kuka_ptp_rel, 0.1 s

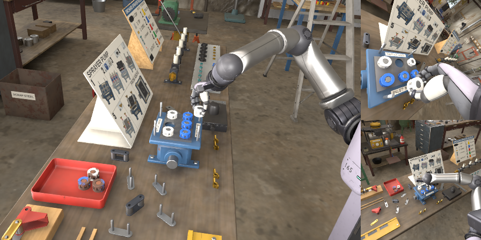R joints 149 35 34 92 -80 -90 107, 514 -272 190, -1 1 -100, 26 -97 -1, 27, tips 12 18 104, 20 58 105, 5 58 106, -8 36 47. Torso joints 697. Base. Camera 806 553 677, -23 -82 -52, -97 22 8

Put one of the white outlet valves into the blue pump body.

PTP_REL {A1 -3.30, A2 -1.37, A3 0.46, A4 -6.00, A5 0.01, A6 0.94, A7 -3.08}
GRIP(12.4)
